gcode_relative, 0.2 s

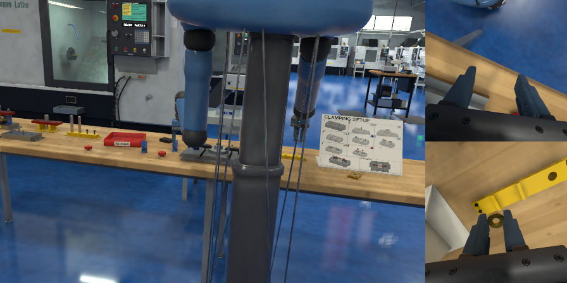R 611 -385 118, 0 0 -100, 51 86 0, 25. L 389 266 131, 0 0 -100, 0 100 0, 62. Base. Camera -1225 251 600, 96 -8 -27, -7 -100 5

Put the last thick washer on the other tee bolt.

T1 G91 G1 X-0.2 Y0.0 Z-0.3 A0.2 B-0.1 C0.0 S14.9
M100 (base) 6.8 29.8 -1.3
